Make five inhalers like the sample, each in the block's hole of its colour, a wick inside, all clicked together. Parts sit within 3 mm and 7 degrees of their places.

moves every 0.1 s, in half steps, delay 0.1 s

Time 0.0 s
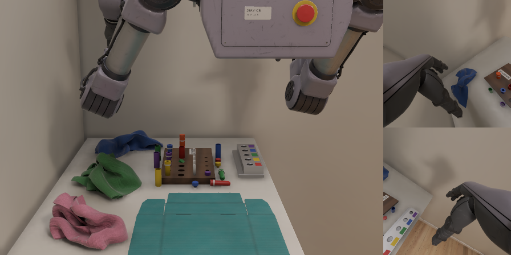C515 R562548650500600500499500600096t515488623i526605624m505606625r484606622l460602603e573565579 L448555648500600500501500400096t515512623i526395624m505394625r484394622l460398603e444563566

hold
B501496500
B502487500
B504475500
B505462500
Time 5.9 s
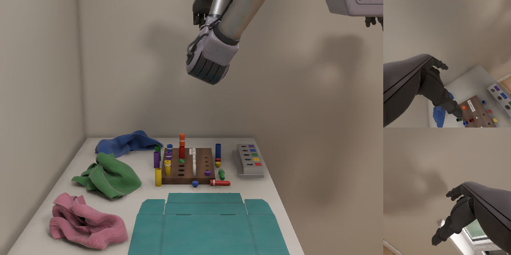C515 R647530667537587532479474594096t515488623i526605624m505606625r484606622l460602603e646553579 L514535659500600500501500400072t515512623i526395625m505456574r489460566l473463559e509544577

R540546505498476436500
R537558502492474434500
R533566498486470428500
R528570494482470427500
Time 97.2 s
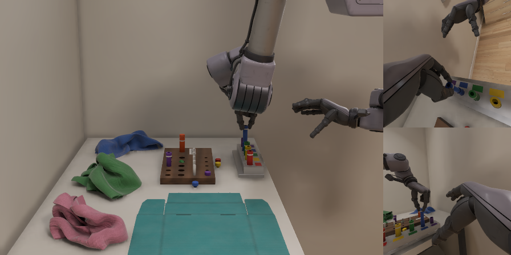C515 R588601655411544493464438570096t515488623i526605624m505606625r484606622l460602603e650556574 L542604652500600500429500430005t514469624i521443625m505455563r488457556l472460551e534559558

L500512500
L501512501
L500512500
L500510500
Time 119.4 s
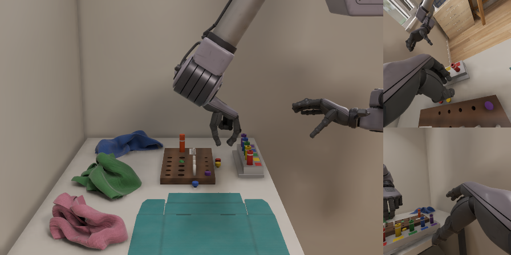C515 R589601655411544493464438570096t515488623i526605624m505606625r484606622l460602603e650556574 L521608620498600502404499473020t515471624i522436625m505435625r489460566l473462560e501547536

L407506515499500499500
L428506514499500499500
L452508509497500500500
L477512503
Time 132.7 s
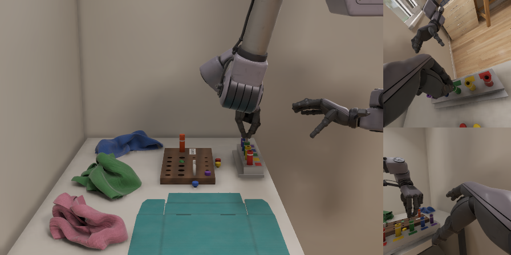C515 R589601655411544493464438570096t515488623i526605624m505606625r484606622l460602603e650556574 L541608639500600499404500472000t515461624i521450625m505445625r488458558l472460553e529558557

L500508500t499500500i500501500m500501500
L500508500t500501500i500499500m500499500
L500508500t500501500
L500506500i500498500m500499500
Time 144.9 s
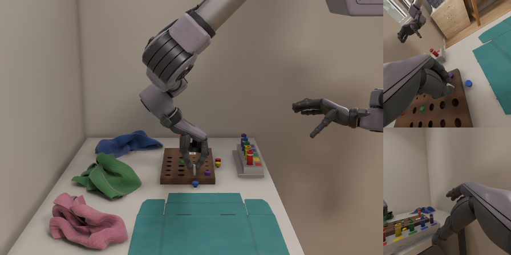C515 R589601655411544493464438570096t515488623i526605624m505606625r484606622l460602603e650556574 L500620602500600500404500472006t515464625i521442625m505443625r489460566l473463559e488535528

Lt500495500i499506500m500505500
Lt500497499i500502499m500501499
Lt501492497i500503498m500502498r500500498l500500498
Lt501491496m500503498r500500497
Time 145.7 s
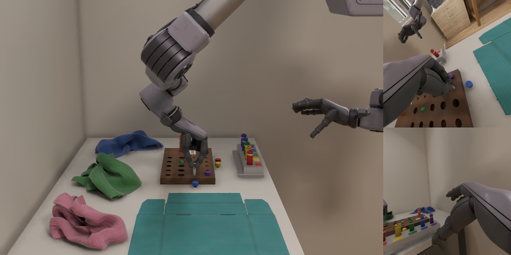C515 R589601655411544493464438570096t515488623i526605624m505606625r484606622l460602603e650556574 L501618602500600500404500472000t515460624i521446625m505446625r489460562l473463556e487534528

L532464548500498500500
L548470566r500499497l500499498
L552472576500496500500
L553474580r500499498l500499498
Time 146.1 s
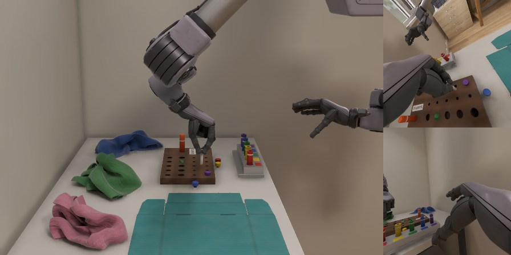C515 R589601655411544493464438570096t515488623i526605624m505606625r484606622l460602603e650556574 L507611612500600500404500471000t515460624i521446625m505447625r488459558l473462554e488536531

L555476581500496500500
L556478583r500499499l500499498
L556480583500496500500
L556480583500496500500
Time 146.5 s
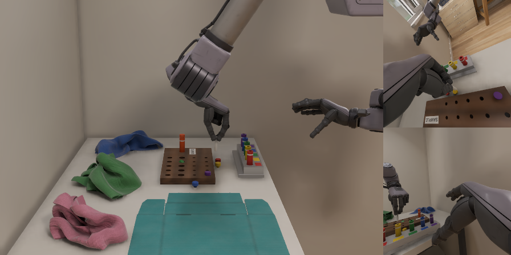C515 R588601655411544493464438570096t515488623i526605624m505606625r484606622l460602603e650556574 L519606629500600500405500469000t515460624i521446625m505447625r488458557l472461552e501548543

L555480584
L555482581500496500500
L555482581
L555484578500496503500
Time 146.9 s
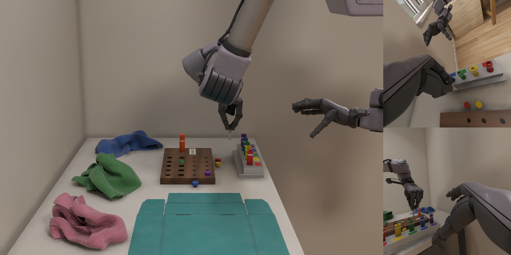C515 R588601655411544493464438570096t515488623i526605624m505606625r484606622l460602603e650556574 L530602646500600500406500466000t515460624i521446625m505447625r488458556l472461551e517554560

L549484576
L542490560500498500500
L530494546500498500500
L517506525
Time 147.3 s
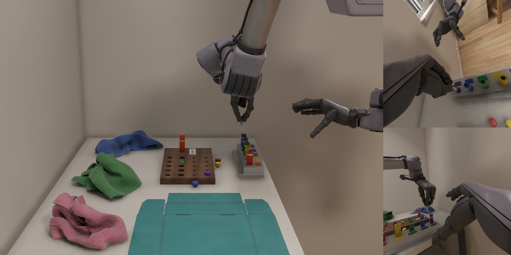C515 R589601655411544493464438570096t515488623i526605624m505606625r484606622l460602603e650556574 L539600660500600499406500465000t515460624i521446625m505447625r488458556l472461551e530553575

L506512508
L500510500
L499504499
hold
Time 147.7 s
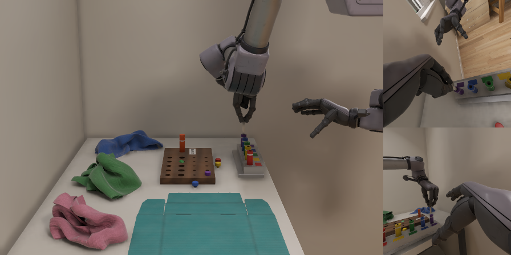C515 R588601655411544493464438570096t515488623i526605624m505606625r484606622l460602603e650556574 L541601662499600499407499464000t515460624i521446625m505447625r488458556l472461551e533552579

hold
hold
L501502501
L503506503t502491498r500499499l500499500
L503510503
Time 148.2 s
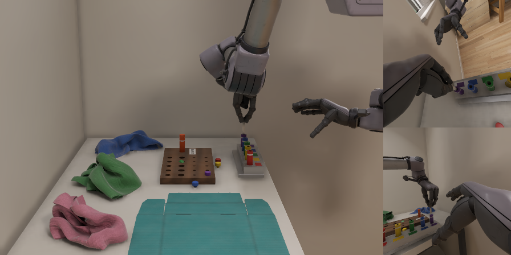C515 R589601655411544493464438570096t515488623i526605624m505606625r484606622l460602603e650556574 L541601663499600500407499464000t515460624i521446625m505447625r488458556l472461551e533552579

L501512501
L500512500
L500512500
L499512499501500499500t500494498i500504499m500504498
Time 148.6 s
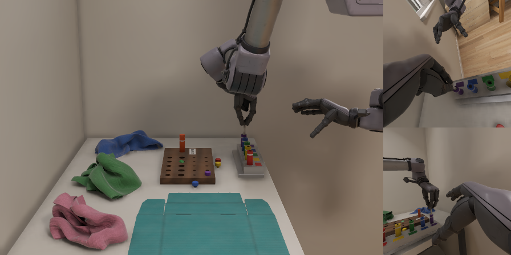C515 R589601655411544493464438570096t515488623i526605624m505606625r484606622l460602603e650556574 L541604663499600500407499464000t516460625i521446625m505447625r488457555l472460551e533552579

L499512499503500497500r500501502l500500501
L497512497l500501501
L499512499503500497500r500501502l500501501
L500512500
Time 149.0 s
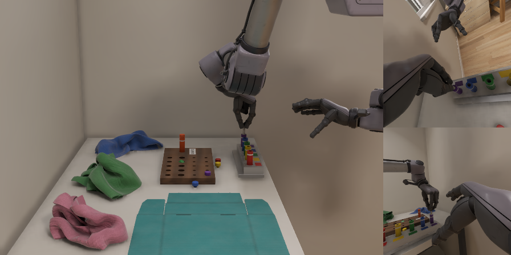C515 R589601655411544493464438570096t515488623i526605624m505606625r484606622l460602603e650556574 L541606663501600501407501464000t515460625i521446626m505447625r488458557l472460552e533552578

L499512499501500499500
L499510499503500497500t500493497
L499510499t500496499i500502499m500502499
L500510500t500499500i500501500m500501500
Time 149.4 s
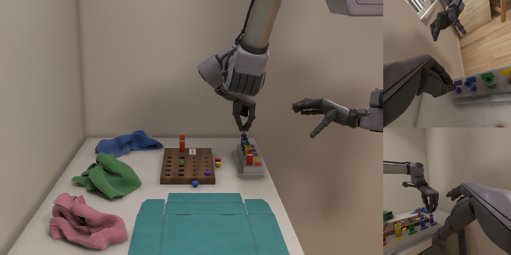C515 R589601655411544493464438570096t515488623i526605624m505606625r484606622l460602603e650556574 L541609662503600503407503464000t515460624i521446626m505447625r488458558l472461552e532553578

L501508501t500501500i500499500m500499500
L500506500i500499500
L500506500t500501500i500499500m500499500
L500504500t500501500i500498500m500499500
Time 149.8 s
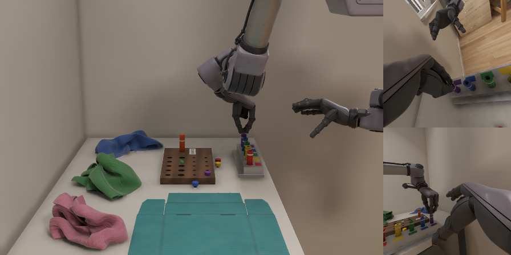C515 R589601655411544493464438570096t515488623i526605624m505606625r484606622l460602603e650556574 L541610662503600503407504465002t515462625i521445626m505445626r488458558l472461552e532553578

Lt500505500i500495500m500495500
Lt500507499i501492499m500491499r500501504l500501503
Lt500507500i501492500m500492500r500501505l500501505
Li500495500r500501505l500501505
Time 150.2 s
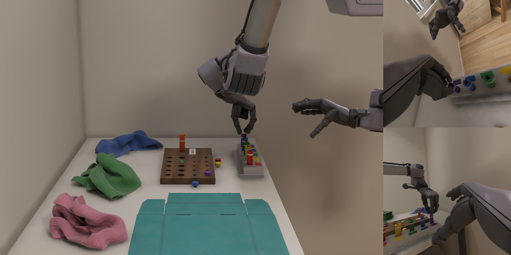C515 R589601655411544493464438570096t515488623i526605624m505606625r484606622l460602603e650556574 L541611662503600503407504464014t515467624i522438625m505438625r488459560l473461554e532553578

Lr500501504l500501504
Lt500501500
Lr500500502
Li500501500
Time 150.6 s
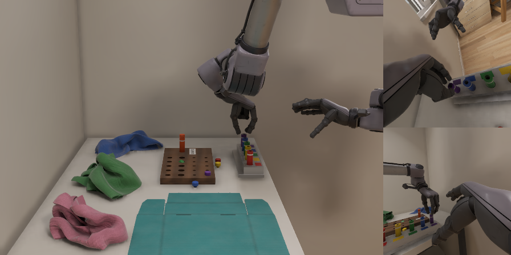C515 R589601655411544493464438570096t515488623i526605624m505606625r484606622l460602603e650556574 L541611662503600503407504464020t515470625i522435625m505436625r489460565l473462559e532553578

hold
hold
L500492500t500501500i500499500m500499500
L497486494t500504500i500496500m500496500
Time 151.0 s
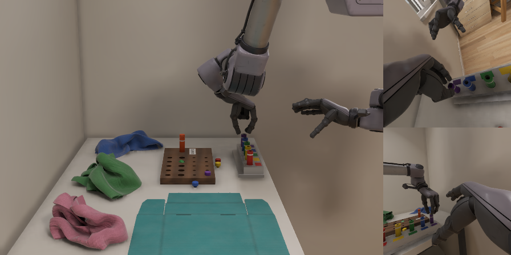C515 R589601655411544493464438570096t515488623i526605624m505606625r484606622l460602603e650556574 L541610662503600503407504464020t515471625i522436625m505436626r489460566l473463559e532553578

L483490469500504500500
L465498441499510501500m500498500
L452508417499514501500
L449510412500514500500
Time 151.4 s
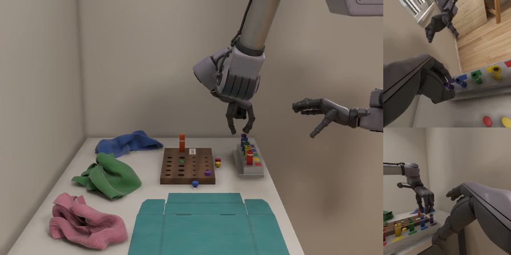C515 R589601655411544493464438570096t515488623i526605624m505606625r484606622l460602603e650556574 L536609654502600502405503469027t515474625i522432625m505432626r489460566l473463559e528554572

L446512406499514501500
L446512406499516501500
L446514406497516500500
L445514405497516500500
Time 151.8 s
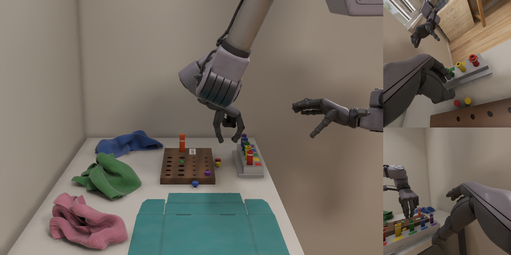C515 R589601655411544493464438569096t515488623i526605624m505606625r484606622l460602603e650556574 L525611635501600502402502479027t515474625i522432625m505432626r489460566l473463559e515554556

L445514407499514501500
L448514407500514500500
L446514406499514501500
L446514406497516500500
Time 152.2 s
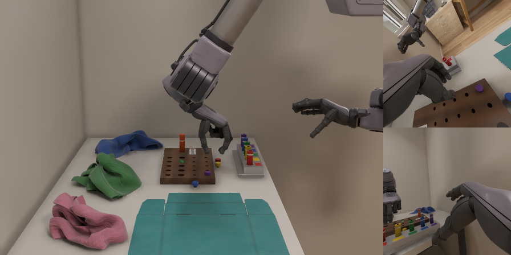C515 R589601655411544493464438570096t515488623i526605624m505606625r484606622l460602603e650556574 L514614616501600501401501489027t515474625i522432625m505432626r489460566l473463559e501548540

L449514412497514500500
L451516416499514501500
L459514430500512500500
L470514448500508500500
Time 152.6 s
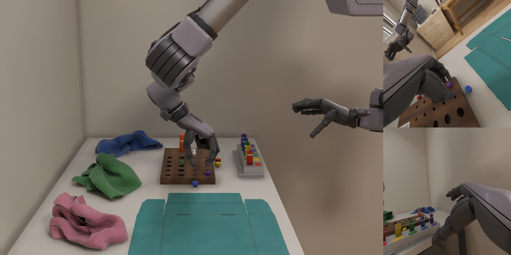C515 R588601655411544493464438570096t515488623i526605624m505606625r484606622l460602603e650556574 L504617598500600500400500500027t515474625i522432625m505432626r489460566l473463559e489537529

L484514473
L497514492
hold
hold
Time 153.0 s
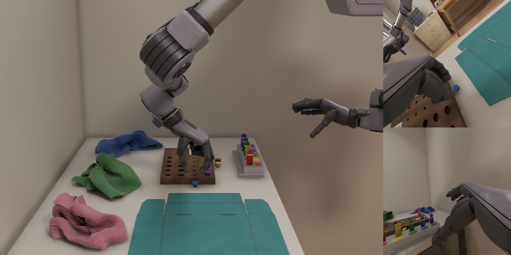C515 R589601655411544493464438570096t515488623i526605624m505606625r484606622l460602603e650556574 L501620593500600501400500502027t515474625i522432625m505432626r489460566l473463559e487533526

hold
L500500500
L501502499
L501516493500502500500
L503532489
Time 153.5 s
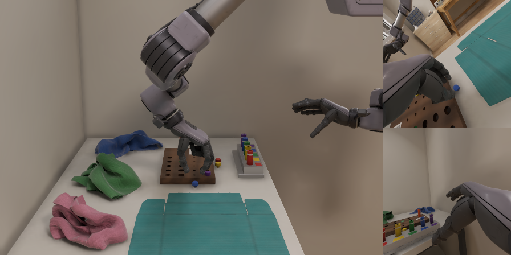C515 R589601655411544493464438570096t515488623i526605624m505606625r484606622l460602603e650556574 L501620593500600500400500502027t515474625i522432625m505432626r489460566l473463559e487534526

L504536493
L503532497t500497500i500502500m500502500
L500524500t500494500i499505500m500505500
L500516500499500501500t500494500i499505500m500505500
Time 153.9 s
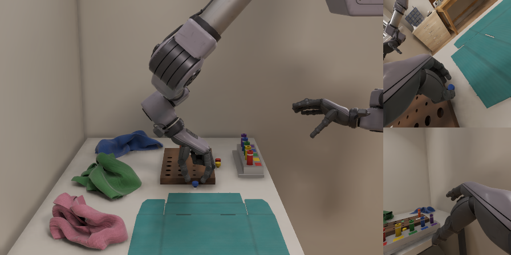C515 R589601655411544493464438570096t515488623i526605624m505606625r484606622l460602603e650556574 L502626591500600500400500503026t515474625i522432625m505433626r489460566l473463559e492538527

L500508500t500495500i499506500m500506500
L500504500t500495500i499506500m500506500
Lt500495500i499506500m500506500
Lt500500499i499506500m500500499
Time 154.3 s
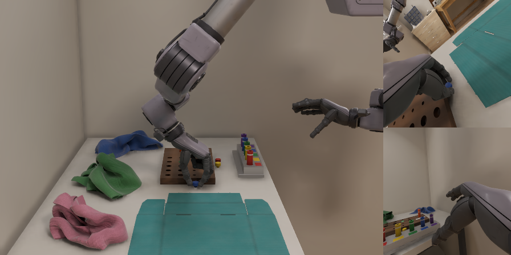C515 R589601655411544493464438570096t515488623i526605624m505606625r484606622l460602603e650556574 L502629591500600500400500503013t515467625i522440626m505439626r489460566l473463559e494540528

Lt500496499i500502499m500503499
Lt501491497i500503498m500504498r500500499l500500499
L500498500t501489497m500505498r500500497l500500497
L500486500
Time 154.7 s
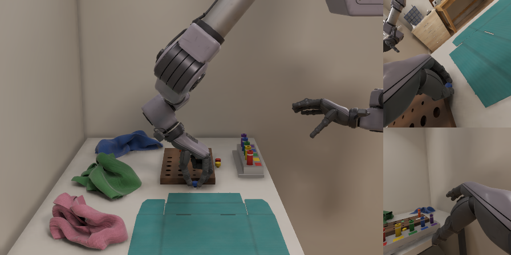C515 R588601655411544493464438570096t515488623i526605624m505606625r484606622l460602603e650556574 L502629591500600500400500503011t515467625i521442625m505440626r489460566l473463559e494540528

L501470504t501492498r500500497l500500498
L512456520500496500500i500504499r500500497l500500498
L526450539500492500500l500500498
L539454560501488499500r500500497l500499498
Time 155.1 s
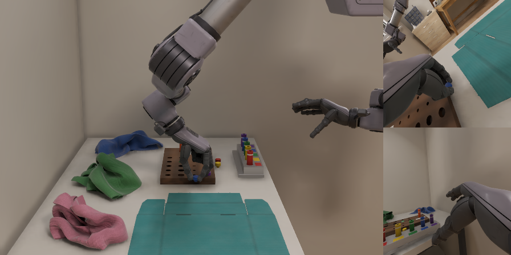C515 R588601655411544493464438570096t515488623i526605624m505606625r484606622l460602603e650556574 L502623592499600500400499502010t515467624i521442625m505440626r489460562l473462556e491538527

L549460573501484499500
L555468581500482500500
L556472583500482500500r500499499l500499499
L556476583500482500500
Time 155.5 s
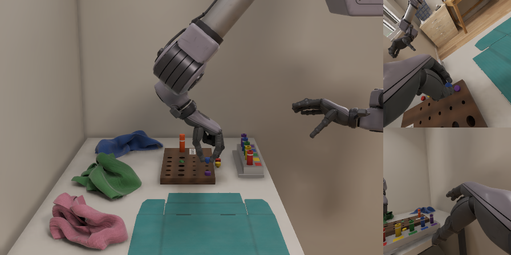C515 R588601655411544493464438570096t515488623i526605624m505606625r484606622l460602603e650556574 L512615606500600500400500491010t515467624i521442625m505440626r489460559l473462554e495542532

L556478586500482500500
L556482586500484500500
L556482586500484500500
L556484583500482500500
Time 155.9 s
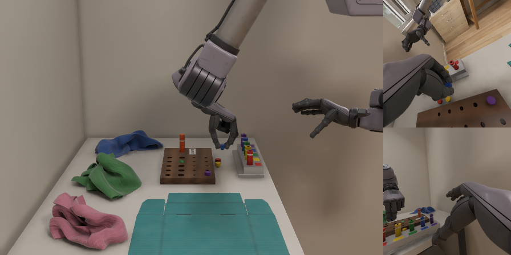C515 R589601655411544493464438570096t515488623i526605624m505606625r484606622l460602603e650556574 L522611622500600499402500480010t515467624i521442625m505440626r488459558l472461553e508551543

L556484583500482500500
L555486581500482500500
L549488576501484501500t500491498r500499499l500500499
L540494562501488501500
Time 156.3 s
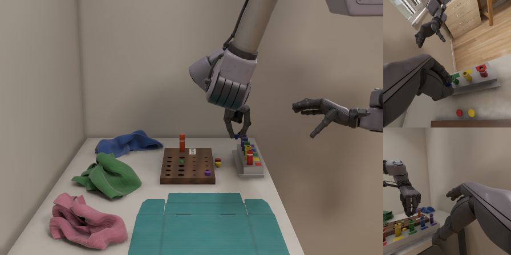C515 R589601655411544493464438570096t515488623i526605624m505606625r484606622l460602603e650556574 L535607641500600499406500467010t515467624i521442625m505440626r488459558l472461553e523557557

L533498546501490501500t501490497m500505498r500499499l500499499
L519506527r500499499l500499499
L507512510
L499512499
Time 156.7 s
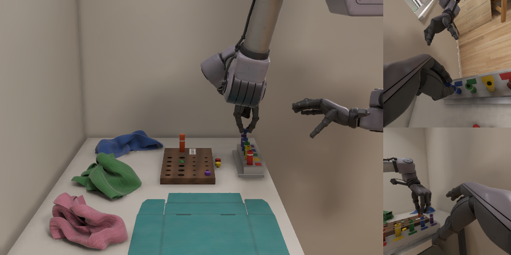C515 R589601655411544493464438570096t515488623i526605624m505606625r484606622l460602603e650556574 L542607651500600499408499460010t515466624i521442625m505440626r488457557l472460552e532557566

hold
hold
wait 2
L500502500
L500506500
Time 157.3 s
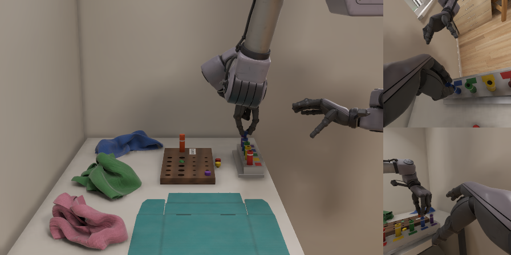C515 R589601655411544493464438570096t515488623i526605624m505606625r484606622l460602603e650556574 L542608651499600500408499460010t515466624i521442625m505440626r488457556l472460551e532557566

L500510500
L500510500
L500510500
L500508500
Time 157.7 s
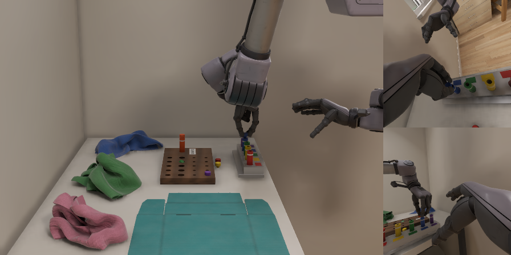C515 R589601655411544493464438570096t515488623i526605624m505606625r484606622l460602603e650556574 L542610651500600500408499460010t515466624i521442625m505440626r488457556l472460551e532557566

hold
hold
hold
Lt500495499i500502499m500503499
Lt499500500i500501500m500501500
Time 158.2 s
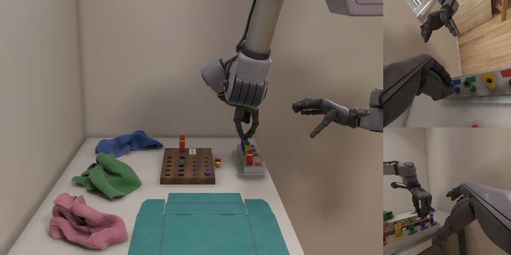C515 R589601655411544493464438570096t515488623i526605624m505606625r484606622l460602603e650556574 L542611651499600500408499460010t515466624i521442625m505440626r488457556l472460551e532557566

Lt500501500i500499500m500499500
hold
Lt501500500i500498500m500499500
Lt500501500m500499500
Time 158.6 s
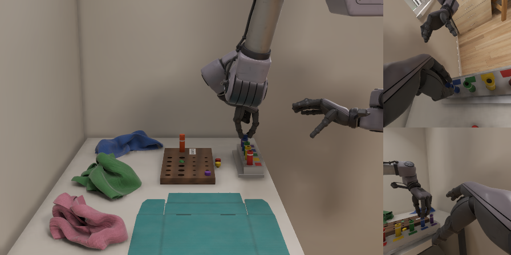C515 R589601655411544493464438570096t515488623i526605624m505606625r484606622l460602603e650556574 L542611651499600500408499460013t515468625i521441626m505439626r488457556l472460551e532557566

Lt500505500i500495500m500495500
Lt500504500m500496500r500502504l500501504
Lt500502500m500498500r500503506
Lr500502507l500501505
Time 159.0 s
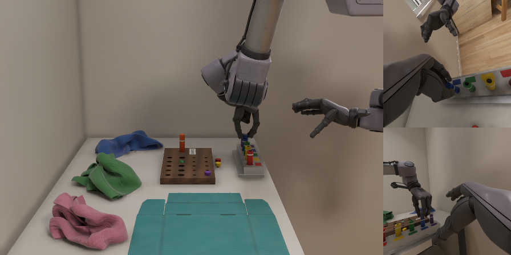C515 R589601655411544493464438570096t515488623i526605624m505606625r484606622l460602603e650556574 L542611651499600500408499460021t515472625i522437626m505435626r488458557l472460552e532557566

L500492500t500501500i500497500m500499499r500501505l500501504
L500476500t500502500i500497500m500498500r500500503l500501504
L490472485500498500500i500497500m500498500r500500502
L473478459500496500500l500501501
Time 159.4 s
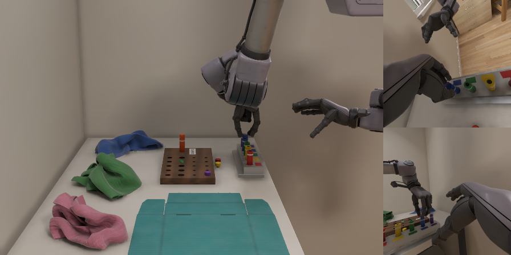C515 R589601655411544493464438570096t515488623i526605624m505606625r484606622l460602603e650556574 L542609651499600500408499460024t515473625i522433626m505434625r489460565l473462558e532557566

L452494431499492499500
L442504416499492499500
L439510410501490499500t500501500
L441514412501490499500
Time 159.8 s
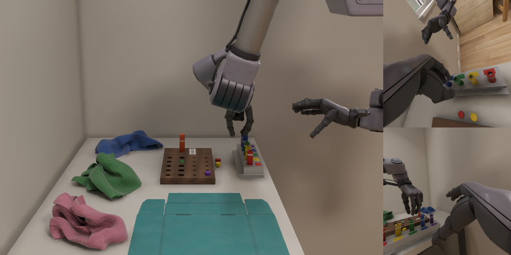C515 R589601655411544493464438570096t515488623i526605624m505606625r484606622l460602603e650556574 L533606639500600499410499456026t515474625i522432626m505433626r489460566l473463559e521557552

L439518410500490500500
L438518412500492500500
L441518415500492500500
L444520417499492499500
